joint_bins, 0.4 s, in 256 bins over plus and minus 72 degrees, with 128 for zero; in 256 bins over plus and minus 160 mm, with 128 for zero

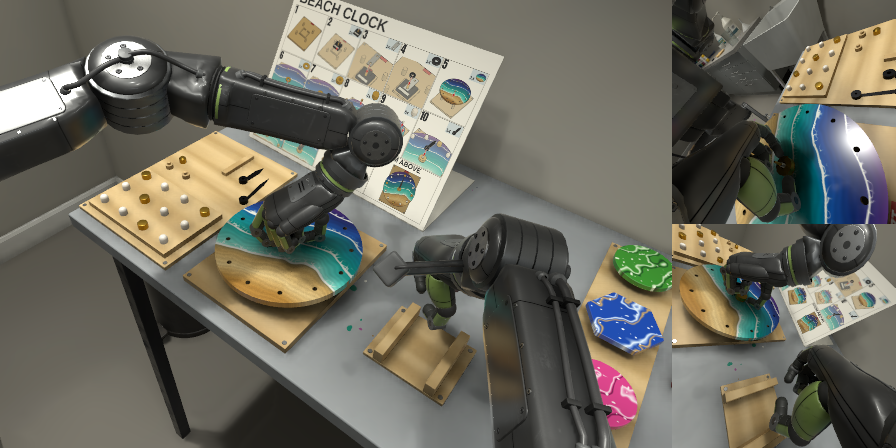R joints 98 42 -95 87 107 -55 -19, 553 -126 78, 0 0 -100, 50 86 0, 10, tips 17 29 106, 17 65 107, 6 43 74, -10 40 66, -22 39 60. L joints 99 3 -112 49 123 -115 -160, 494 88 38, 0 0 -100, 91 -42 0, 16, tips 18 -25 107, 18 -68 109, 7 -45 63, -10 -43 56, -22 -42 51. Torso joints 337. Base. Camera 204 -349 571, 48 56 -68, 79 -61 6

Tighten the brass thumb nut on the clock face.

128 128 128 128 128 128 128 28 128 128 128 128 128 128 128 128 128 128 128 128 128 128 128 125 145 135 133 151 150 193 40 127 128 128 127 128 127 128 128 134 129 130 133 129 130 134 128 128 128 128
